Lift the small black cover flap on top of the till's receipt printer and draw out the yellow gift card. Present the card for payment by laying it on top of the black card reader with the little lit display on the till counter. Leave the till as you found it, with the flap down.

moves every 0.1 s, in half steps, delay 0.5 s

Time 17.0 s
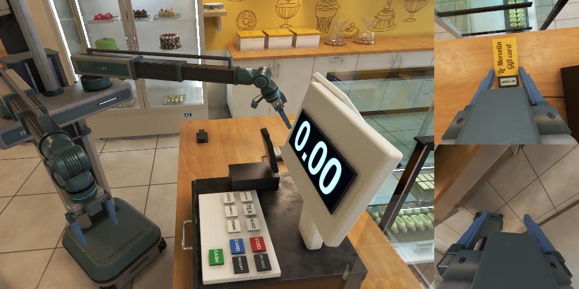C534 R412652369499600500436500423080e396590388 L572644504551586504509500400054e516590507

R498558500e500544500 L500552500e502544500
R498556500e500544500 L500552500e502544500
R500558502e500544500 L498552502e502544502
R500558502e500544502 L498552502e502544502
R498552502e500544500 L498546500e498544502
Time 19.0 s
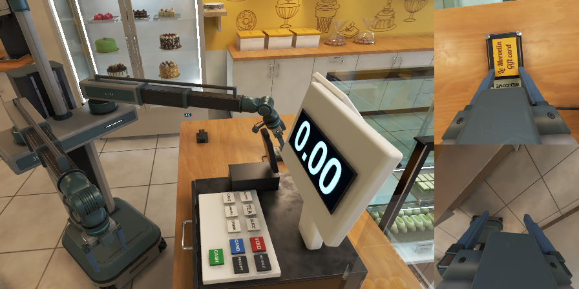C534 R412682369499600500436500423080e396620388 L572677504542591503509500400054e521620508

hold
hold
hold
L500498500
hold
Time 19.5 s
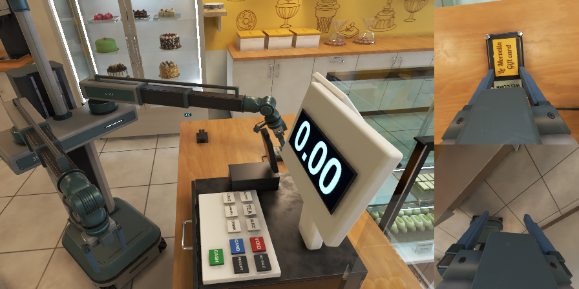C534 R412682369499600500436500423080e396620388 L573677504540591504509500400057e523620508

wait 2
L486490499500500492500
L474480495501500482500
L458466486503500470500
L449458476503500464500
L441450468503500462500
L439446464503500462500
L438442456503500462500
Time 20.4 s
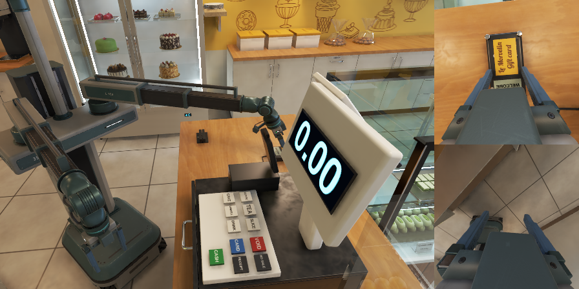C534 R412682369499600500436500423080e396620388 L571676504544590504509500400067e521620508

L436436450503500462500
L436432444503500462500
L436430442501500462500
L438430438501500462500
L440428434503500464500
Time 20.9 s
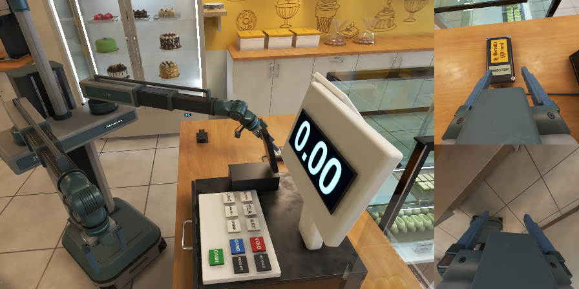C534 R412682369499600500436500423080e396620388 L557664496570571506509500400067e493620502

L445428432503500464500
L447426430503500464500
L451426426503500466500
L455426424503500466500
L463426421503500466500
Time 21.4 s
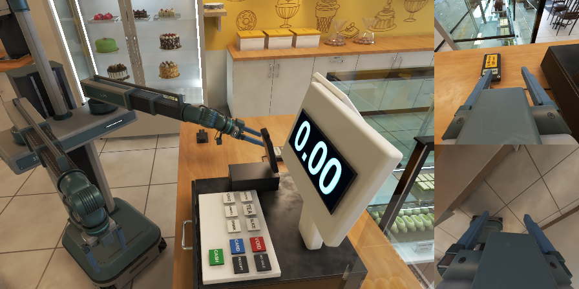C534 R412682369499600500436500423080e396620388 L541647480590543508509500400067e465620489

L467426417501498466500
L475428413501498468500
L483428409503500468500
L497432408503500470500
L507438410503498472500
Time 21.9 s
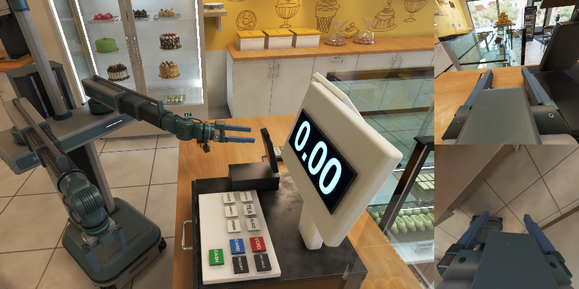C534 R412682369499600500436500423080e396620388 L527628460599513508508500400067e447620473

L515452425501498478500
L516466447501500484500
L511480474
hold
hold
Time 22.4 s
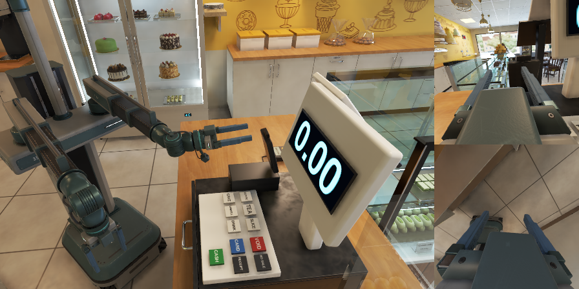C534 R412682369499600500436500423080e396620388 L523610436599485508508500400067e444620451

L498498502
L502498500500500500490
L518496503
L536496507500500498500
L542498508500500500500
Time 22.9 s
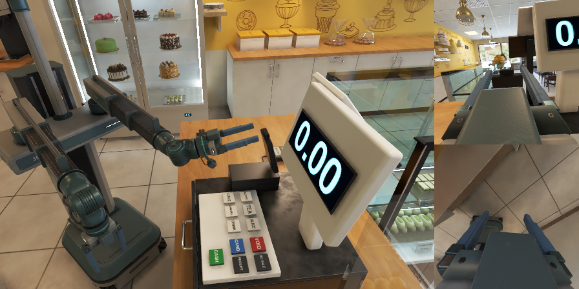C534 R412682369499600500436500423080e396620388 L526605426597476509509500400067e449620439

L534502507
L520502505500500502500
L508500502500500502481
L502500502
L502500502
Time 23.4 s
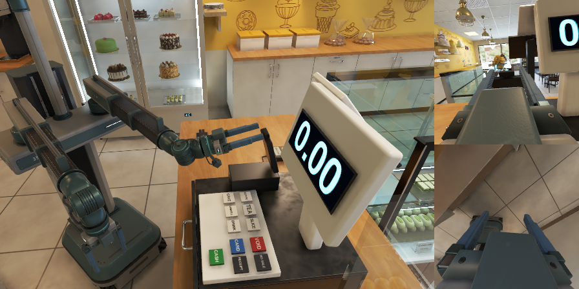C534 R412682369499600500436500423080e396620388 L531604426596475508509500400057e452620439

hold
hold
hold
L482508499500500504500
L464518499500500508500
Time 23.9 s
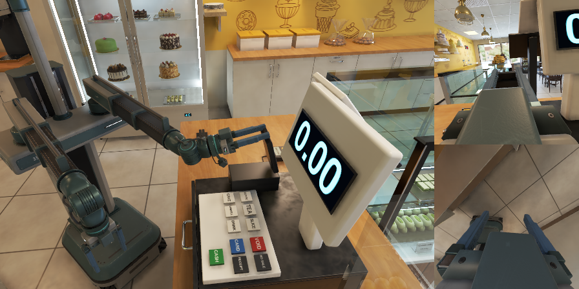C534 R412682369499600500436500423080e396620388 L535604427597476509509500400040e457620440

L444534498497500516500
L432550497497500524500
L432566497497500530500
L440574498497500534500
L452580498495500538500
L462580501495500538500
L474574501497500534500
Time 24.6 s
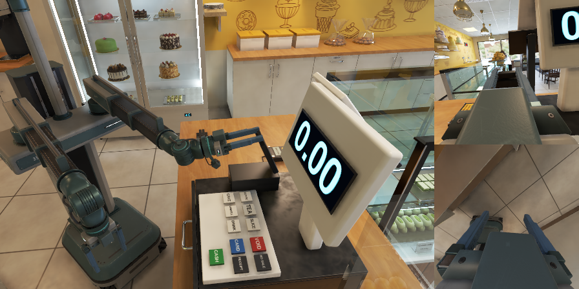C534 R412682369499600500436500423080e396620388 L529608426598481509509501400040e450620439

L484564501497500530500
L490548504497500524500
L494532504497500516500
L498518504498500510500
L498510504
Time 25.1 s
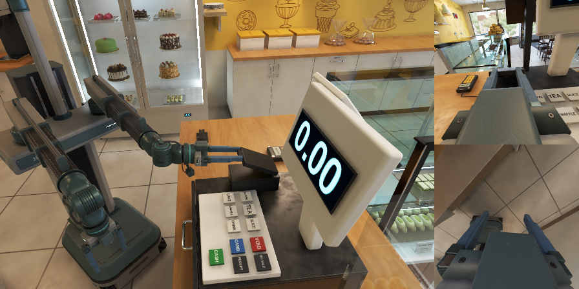C534 R412682369499600500436500423080e396620388 L514627425599511508509500400040e437620439

R500498502 L500506504498498504500
L500504504
L500502504500500502500
L500502504500500502540
L498500504
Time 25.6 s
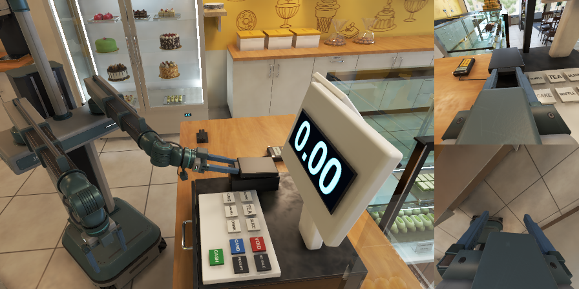C534 R412682369499600500436500423080e396620388 L512638425595529508508500400040e437620439

hold
L496498504
hold
hold
hold
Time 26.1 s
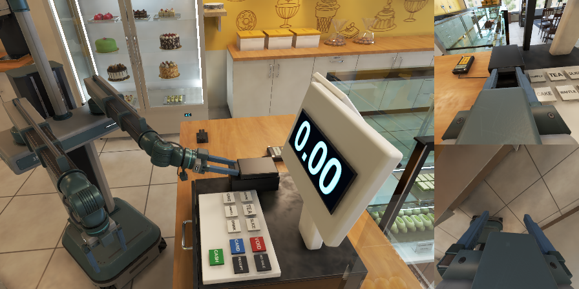C534 R412682369499600500436500423080e396620388 L512639425595531508509500400040e437620439

hold
hold
L478490499500500496500
L458478498500500490500
L444458498501500480500
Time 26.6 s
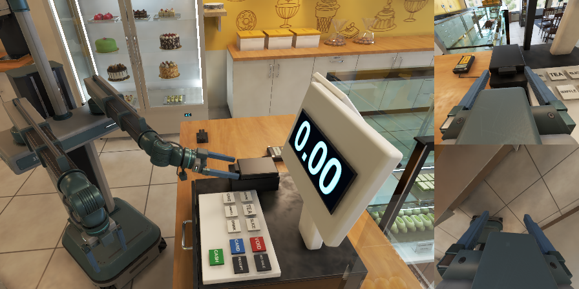C534 R412682369499600500436500423080e396620388 L512639425595531508509500400080e437620440

L444440498501500472500
L450430496503500468500
L460430497503500468500
L472442499503500474500
L482458501501500480500
L492476502
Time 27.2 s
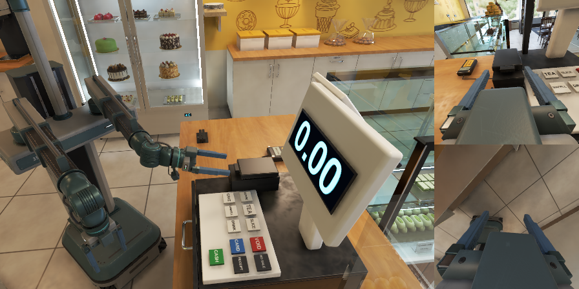C534 R412682369499600500436500423080e396620388 L503633424597522508509500400080e429620439

L498490500
hold
hold
hold
hold
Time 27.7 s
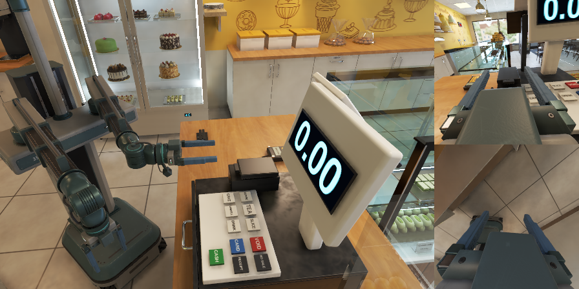C534 R412682369499600500436500423080e396620388 L495619423600499509509500400080e419620439

hold
hold
hold
hold
L498498502
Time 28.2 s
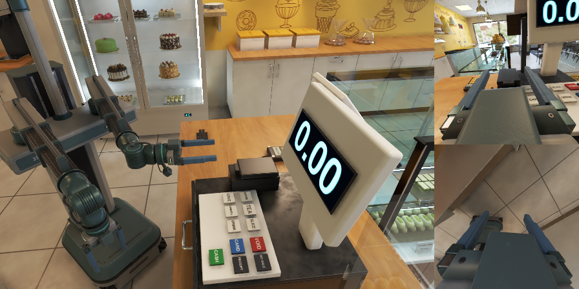C534 R412682369499600500436500423080e396620388 L495619423600499509509500400080e419620439

hold
hold
hold
hold
hold
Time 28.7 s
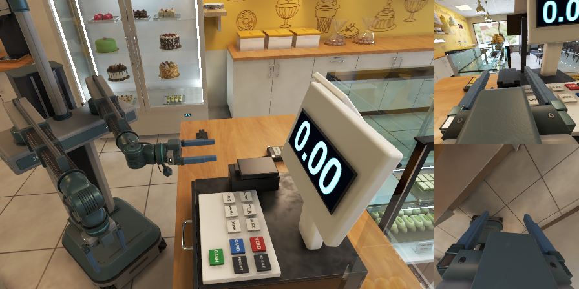C534 R412682369499600500436500423080e396620388 L495619423600499509509500400080e419620439

done
